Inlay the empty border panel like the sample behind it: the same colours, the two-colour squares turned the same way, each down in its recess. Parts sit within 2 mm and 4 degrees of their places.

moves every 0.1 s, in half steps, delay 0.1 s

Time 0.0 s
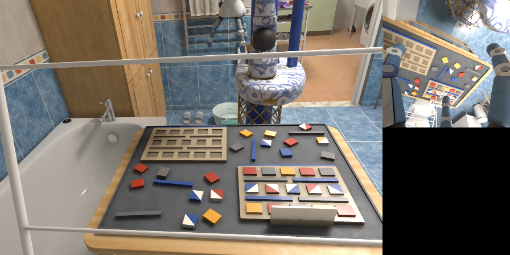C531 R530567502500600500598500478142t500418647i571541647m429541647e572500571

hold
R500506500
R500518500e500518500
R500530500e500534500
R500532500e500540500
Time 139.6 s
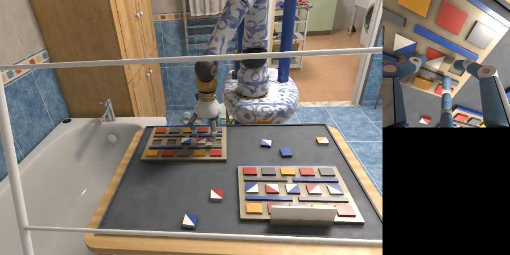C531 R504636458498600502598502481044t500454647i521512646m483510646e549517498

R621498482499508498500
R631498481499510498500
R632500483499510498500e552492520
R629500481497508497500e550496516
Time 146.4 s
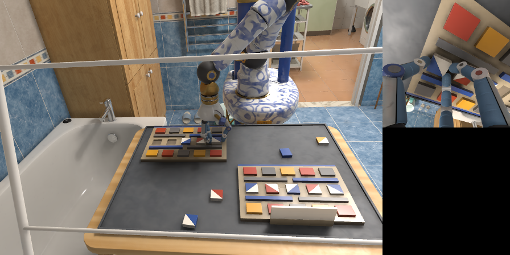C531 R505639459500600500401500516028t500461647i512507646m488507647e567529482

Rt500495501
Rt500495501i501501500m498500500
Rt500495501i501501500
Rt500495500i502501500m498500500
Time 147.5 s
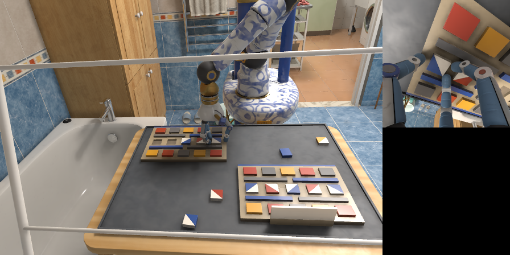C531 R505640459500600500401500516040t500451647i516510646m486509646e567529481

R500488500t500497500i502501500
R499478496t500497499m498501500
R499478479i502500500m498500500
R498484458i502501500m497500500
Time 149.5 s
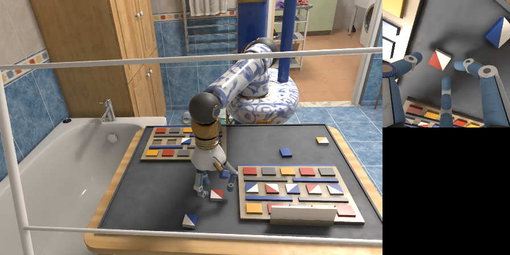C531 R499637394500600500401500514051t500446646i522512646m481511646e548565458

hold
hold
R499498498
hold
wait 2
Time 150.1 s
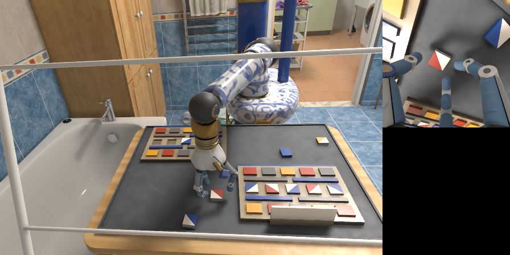C531 R499637394500600500401500514051t500446646i522512646m481511646e547565458

R498520501t500506500i496498500m503498500
R497536499t500512500i492496500
R497530499t500513500i497498500m503498500
Rt500512500i496498500m504498500
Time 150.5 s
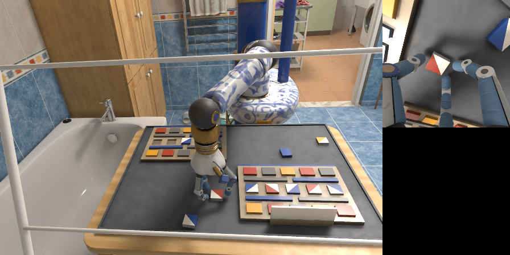C531 R499642393500600500401500514041t500454646i517510646m483510646e547567458

Rt500512500i497498500
Rt500501500i497498499m503498499
Rt500501499i495497498m504497498
hold
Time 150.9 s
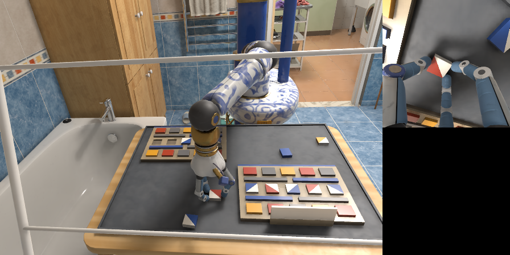C531 R498642393500600500401500514033t500461647i515509646m485509646e547567458

R501498502t500505499i495496499m504497499
R499484504500496500500i497497499
R495470510500488500500t500506499m502498500
R489462523500470500500t500505499i498496498
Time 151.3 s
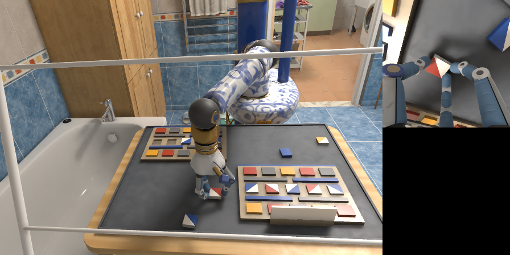C531 R498640394500600500401500512030t500461646i513508646m488508646e547567458

R484462538500450500500t500504499m501497499
R478476557501426502500e515450518
R474490569501408502500e514448522
R469498575500400500500e503446527
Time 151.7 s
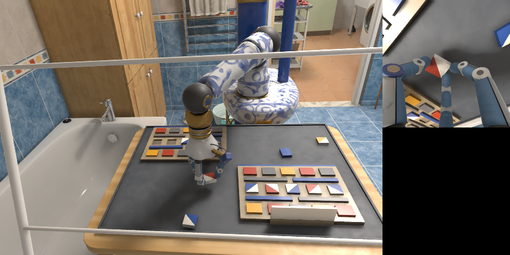C531 R494634403500600500405500470029t500461646i513508646m488507646e549557461

R466498578500398500500i499495499
R467498580500396500500
R469500579501394502500
R466498578501394502500
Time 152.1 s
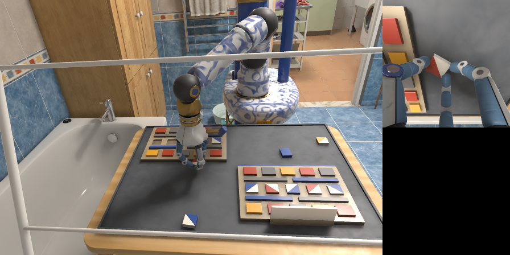C531 R488634420500600499450499414030t500460646i513507646m488507646e548545467

R468498577501394502500e472456540
R468498577501396502500e471458542
R468498577501396502500i498496499m500497500e467462544
R467498580500396500500e464464547
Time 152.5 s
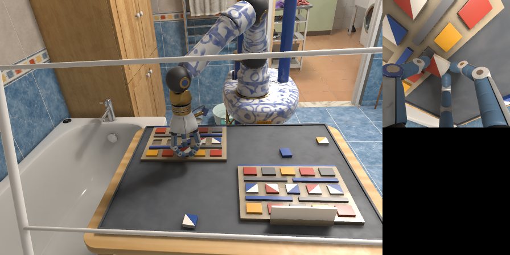C531 R481634436499600499523499403030t500460646i513507646m488507646e542535477

R467500580500394500500
R468498577501396502500
R469498575501400502500
R472500565503414501500
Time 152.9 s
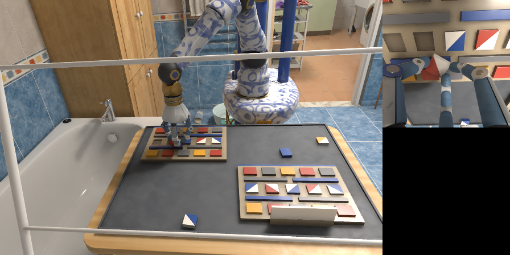C531 R475634453500600499583499445030t500460646i513507646m488506646e534528487

R478504552503432501500
R486510533500454500500
R492514518500474500500
R496510508
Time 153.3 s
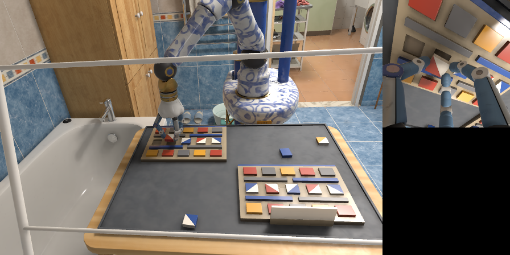C531 R471636462500600499599500486030t500460646i513507646m488506646e529525495

hold
hold
hold
R504506501498496501500
R508512504496492501500
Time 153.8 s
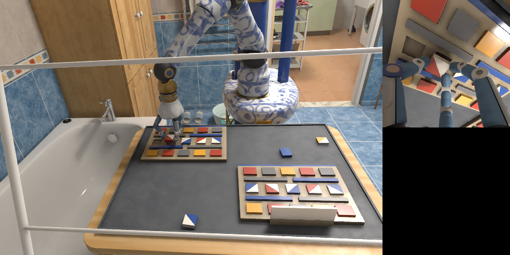C531 R471637463500600500599500488030t500460646i513507646m488506646e528525495

R506512504
R501508502
R500506500500498500500
R500504500
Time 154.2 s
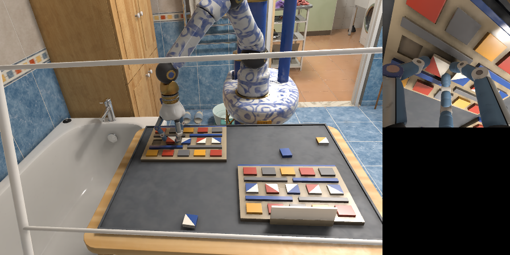C531 R472639463500600498600500492030t500460646i513507646m488506646e527525495

R500502500
hold
hold
R500500500
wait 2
Rt500496500i501501500m499501500
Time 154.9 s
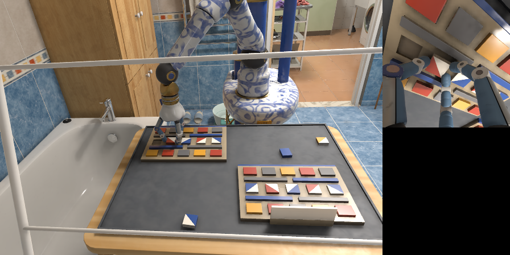C531 R472640463500600498600500492030t500460646i513507646m488506646e527525495

hold
Rt500495501
Rt500496500i502500500m498500500
Ri502500500m498501500
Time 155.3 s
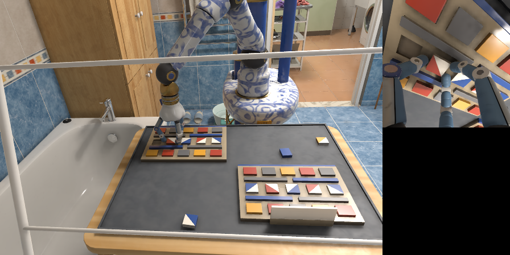C531 R472640463500600498600500492035t500455647i514508646m487507646e527525495

Rt500499500
Rt500501500i501501500
Rt500501500i501501500m499501500
Ri501501500m499501500
Ri501501500m499501500
Ri502501500m499501500
Ri502501500m498501500
R500498500m498502500
R500484500i501501500
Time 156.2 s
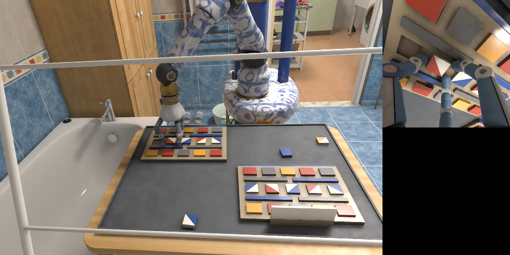C531 R472640463500600498600500492040t500455647i518510646m484509646e527525495

R501472496500502500500
R504468482497504499500
R506474462497508497500
R508486433494514496500e508514474
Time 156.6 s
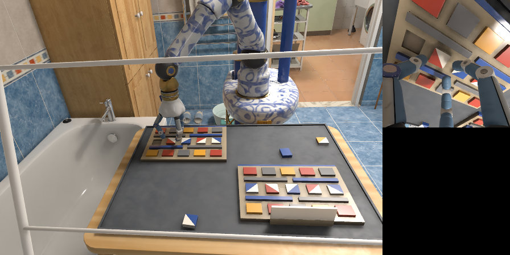C531 R472635461500600497600500490042t500455647i518510646m482511646e529524496

R511496407490520495500
R514500385488524496500
R516500378486526496500
R518500372486526496500
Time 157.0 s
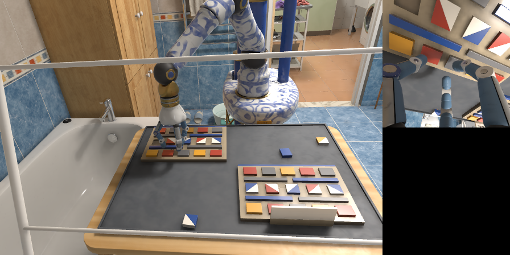C531 R474633440502600491597496476042t500455647i518510646m482511646e529528489

R518500371484526497500
R518500371484528497500e508548450
R518500372484528497500e509552448
R518500372485526499500
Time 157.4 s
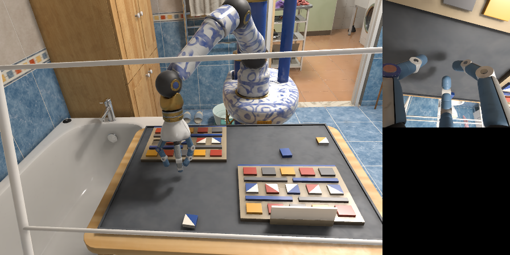C531 R478633413501598481590491458042t500455647i518510646m482511646e530538479

R516500371483528500500
R516500371484528502500
R517500375484526502500
R514502391485524501500
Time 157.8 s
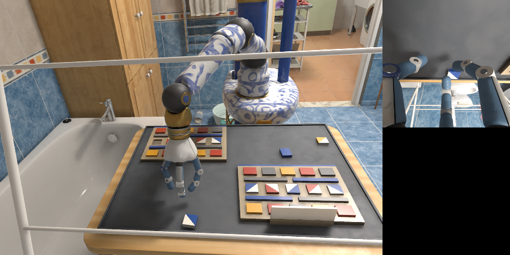C531 R481633386497596472581486443042t500455647i518510646m482511646e531551469

R510506414488520502500
R505514443490512501500
R503518467494506500500
R499512485
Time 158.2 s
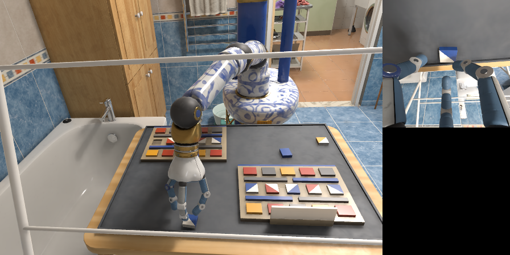C531 R483636370492594466573482435042t500455647i518510646m482511646e529570462

hold
R500500500498500501500
hold
hold
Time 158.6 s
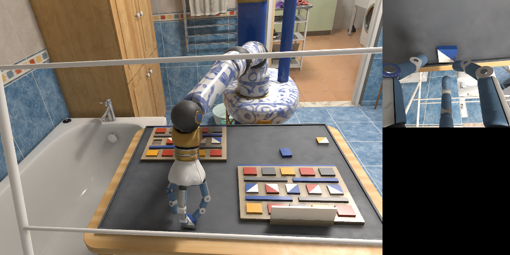C531 R483637369492593465573482434042t500455647i518510646m482511646e528571461

Rt500506500i509505500m491505500
Ri508505500
Ri509505500m491505500
Ri510506500m490505500
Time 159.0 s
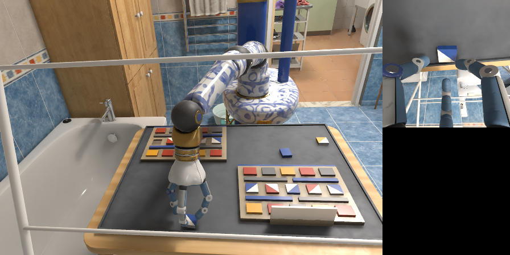C531 R483637369492593465573482434049t500460647i525514646m476515646e529570461

Rm491505500
hold
Ri503502500m497502500
hold
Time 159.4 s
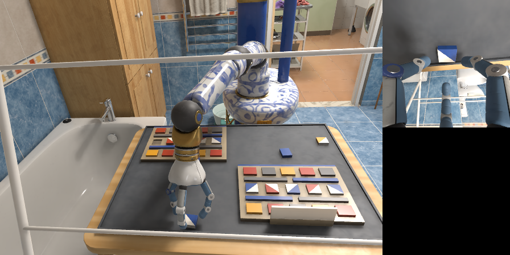C531 R483637369492593465573482434062t500461647i533519647m466520646e529570461

hold
R502520499t500505500i495497500m505497500
R504538499t500511500i490494500m509494500
R504530499t500512500i490494500m510494500
Rt500511500i490494500m510494500
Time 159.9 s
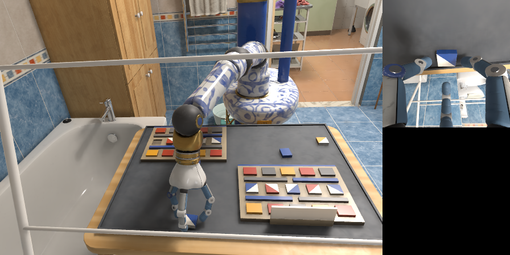C531 R484642369492593465573482434049t500468647i528516647m472516647e529572461

Rt500503499i496497499m505498499
R500502500t500504499i494497498m505497498
Rt500506498i493495497m505497498
Ri494496498
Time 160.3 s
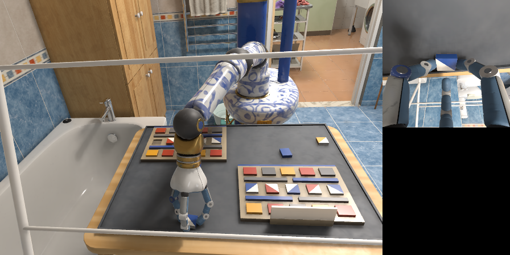C531 R484642369492593465573482435037t500473646i523514646m479512646e529572461

Ri496495499
R500502500
Rt500504499i496493498
R500504500
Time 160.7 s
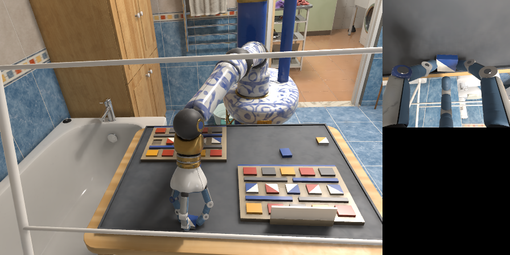C531 R484642369492593465573482434032t500475646i522515647m482510645e529572461

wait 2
R501490504
R502474512
R506458530
R510456552e536406523
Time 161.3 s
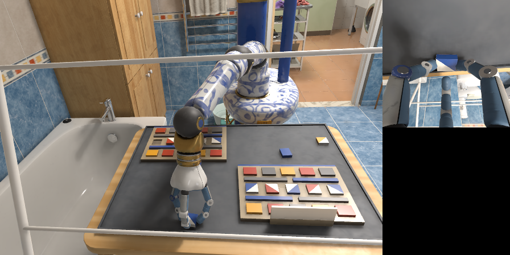C531 R484640370492593465573482435032t500474647i522514647m483510645e530569461

R514470576e542394534
R517490589
R516512586
R512528570
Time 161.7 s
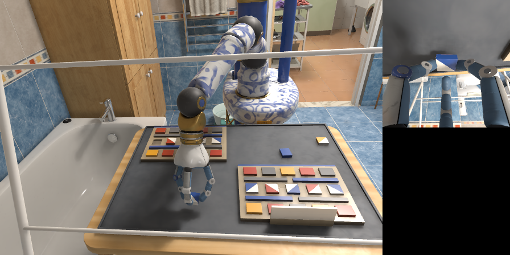C531 R487634384492593464573481435032t500474647i522514647m483510645e538548468

R507534544
R504532522
R501520508i496493498
hold
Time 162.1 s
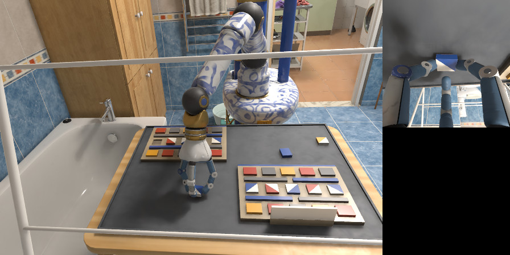C531 R489640394492593464573482435032t500474647i522514647m483510645e538542472

hold
hold
R500502500t500504499i497495498
Rt500501500i499498500
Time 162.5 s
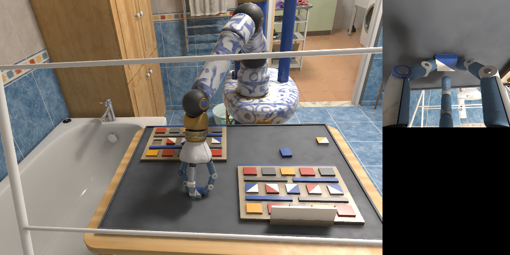C531 R489641395492593465573482434033t500474647i523514647m483510645e538542472

R500500500t500499500i501500500
R500496500t500499500i501501500m499501500
R500490500t500498499i502501499m498501500
R500482500t500498499m497502500
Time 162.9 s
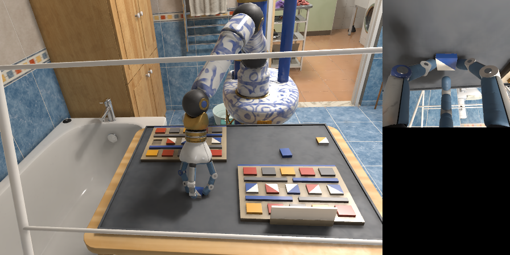C531 R489641395492593465573482434035t500472647i524515647m482510645e538542472

R500474500t500495500i505502500m493504501
R500472500t500490500i509505500m487507501
R500482500i508504500m488507501
Rm491505501
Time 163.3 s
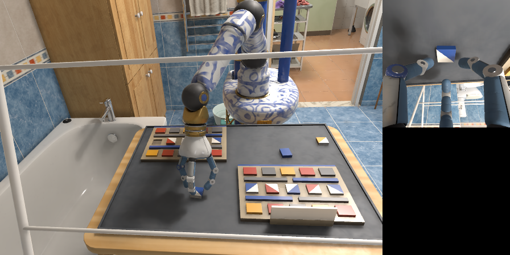C531 R489636395492593465573482434051t500465647i530518647m473515645e539540473

Ri502501500
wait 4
R501500502
hold
hold
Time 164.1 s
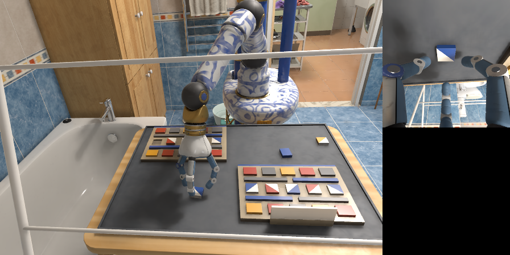C531 R489636395492593465573482434061t500461646i533519646m467519646e539540473

R500500500
hold
R500496500502504499500
R499490498504512499500
R501488497509528497500
R501492496517550494500
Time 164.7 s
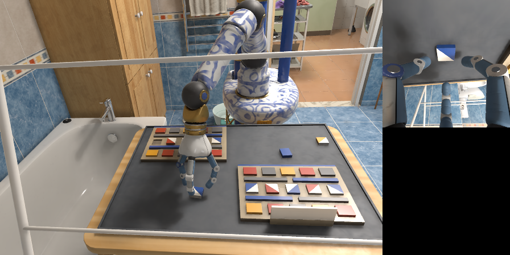C531 R489635395491594466571482431061t500461646i533519646m467519646e540540473

R500496494523574487500
R499500490527594480500
R497502491525598476500
R496506495521586476500
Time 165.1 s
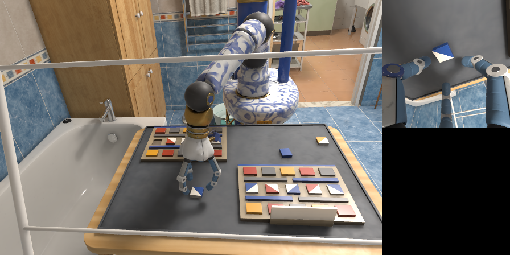C531 R489634394488598486528490405061t500461646i533519646m467519646e544551465

R497510499512564479500
R497518499505540485500
R499520498502520493500
hold
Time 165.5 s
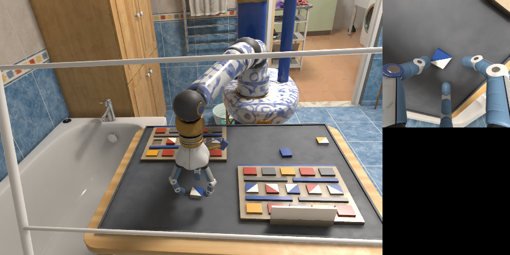C531 R488636393499600500479500402061t500461646i533519646m467519646e534566461

hold
hold
hold
hold
hold
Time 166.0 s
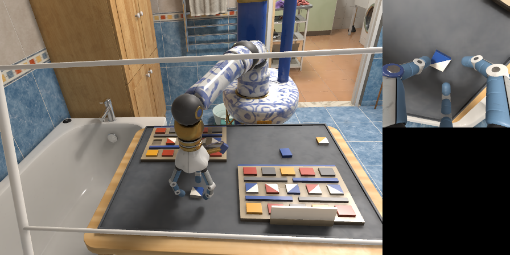C531 R488638393499600500477500403061t500461646i533519646m467519646e534567461

hold
Rt500485500i491495501m508495501
hold
Ri491495500m509495500
Rt500495500i493496499m507496499
hold
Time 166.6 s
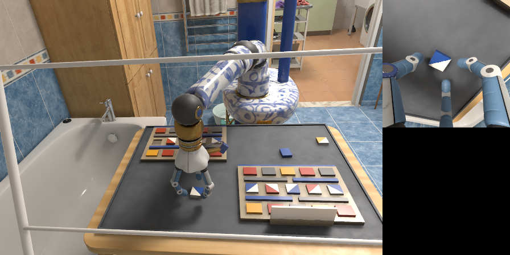C531 R488637393499600500477500403058t500447646i525515647m474514647e534567461

hold
Rm501500500
hold
hold
R497518497500502500500t500506500i496498500m504498500
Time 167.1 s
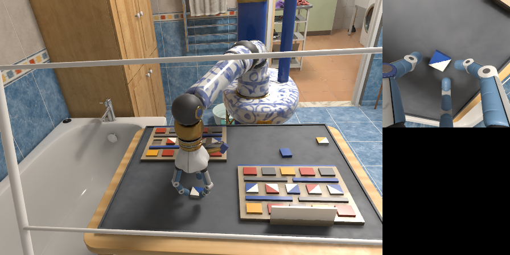C531 R488637393499600500477500403053t500446647i521512647m478512646e534567461

R496536495t500511500
R499530496t500512500i496498500m504498500
Rt500512500i496497500m504498500
Rt500512500i496497500m504498500
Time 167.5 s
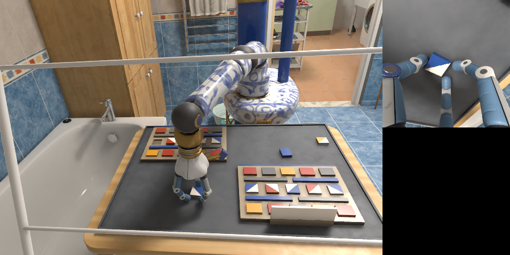C531 R488642392499600500476500403040t500457647i517510647m482510646e533570460

R500500500t500512500i497498500m503498500
Rt500501499i498499499m501499499
Rt500502499i495496497m504496498
R498498501
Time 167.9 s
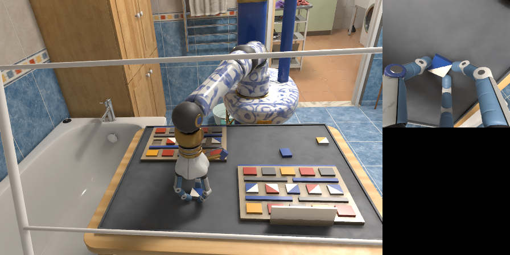C531 R488642392499600500476500403034t500462647i515510647m484510647e533570460

R496482506500496500500t500505499i495496498m505496498
R493466515500488500500t500506499m503498499e508474506
R483460540500474500500e519448510
R472466565500456500500
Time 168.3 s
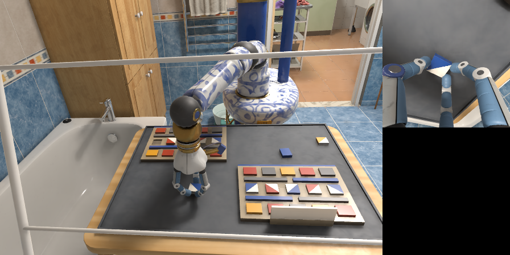C531 R487638395499600500482500402030t500462647i513509646m487509646e533567461

R459478593500436500500t500505499i498496499m502497499
R453490612500424500500
R448498623501418502500
R446498623501414502500
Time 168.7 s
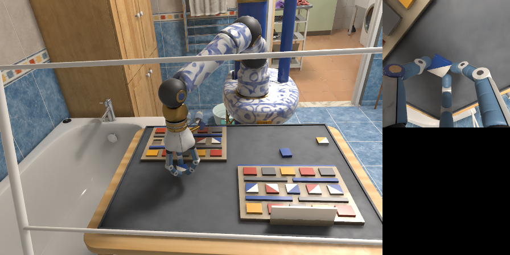C531 R478635415500600499528499404030t500462647i513509646m487509646e536550467

R446498623503414501500
R444498624503414501500i498495498m501497499
R444498624501414502500e463456558
R446500621501416502500
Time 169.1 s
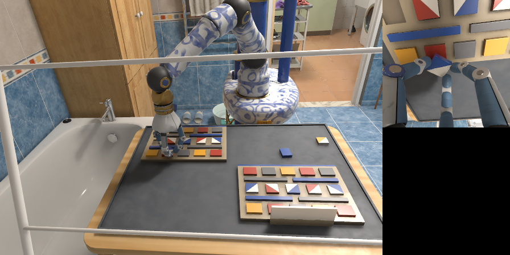C531 R467635441500600499579500438030t500462647i513508646m487509646e530537480

R455500605503428501500
R464502585502442499500
R475508556500460500500
R485516531501478502500
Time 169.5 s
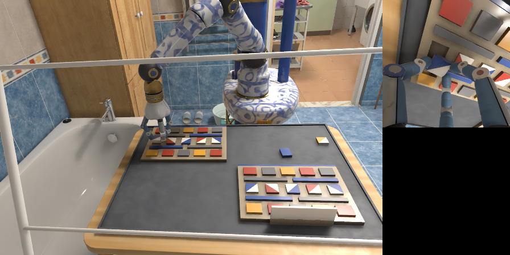C531 R459635461500600499598499482030t500462647i513508646m487508646e522530491

R494512513501490502500
hold
hold
hold
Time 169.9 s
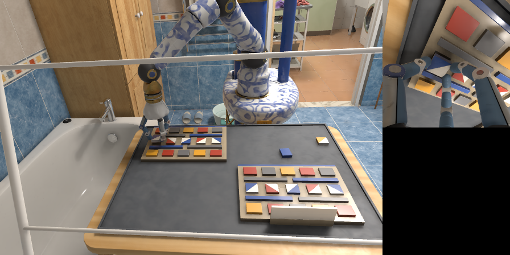C531 R458637464500600499599500489030t500462647i513508646m487508646e520530493

R499506498503500501500
R499514498505498502500
R499514498
R500510500
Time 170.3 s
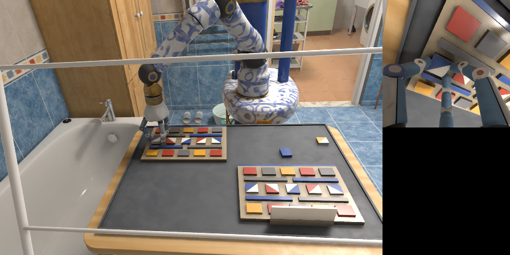C531 R458639464499600502599501490030t500462647i513508646m487508646e520531492

hold
hold
R500500500
hold
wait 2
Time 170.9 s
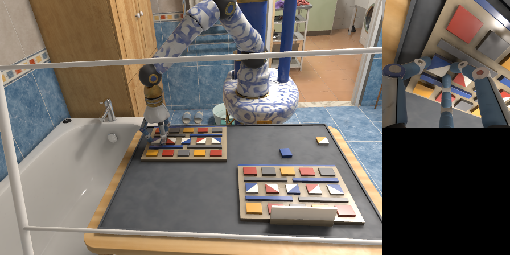C531 R457640464499600502599501490030t500462647i513508646m487508646e520532491

Rt500496500i501501500m499501500
hold
Rt500495501
Rt500495500i502500500m499501500
Rt500497500m498500500
